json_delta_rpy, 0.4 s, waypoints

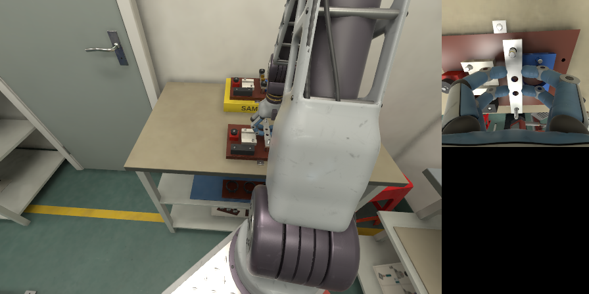R 590 -325 44, 1 0 -100, -69 -72 0, 20, tips 18 -19 130, 18 17 130, -18 17 130, -18 -18 130. Base. Camera 287 141 543, 52 -42 -74, -63 -78 0

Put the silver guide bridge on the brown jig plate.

{"arm": {"position": {"x": 0.0, "y": 0.0, "z": 1.8}, "grip": 0.24, "thumb": {"thumb_x": 0.0, "thumb_y": -5.4, "thumb_z": 0.1}, "index": {"index_x": 0.0, "index_y": 5.5, "index_z": 0.3}, "middle": {"middle_x": 0.0, "middle_y": 5.5, "middle_z": 0.2}, "ring": {"ring_x": 0.0, "ring_y": -5.6, "ring_z": 0.4}}, "base": {"forward": 0.1, "left": 0.1, "turn_left": 0.0}}
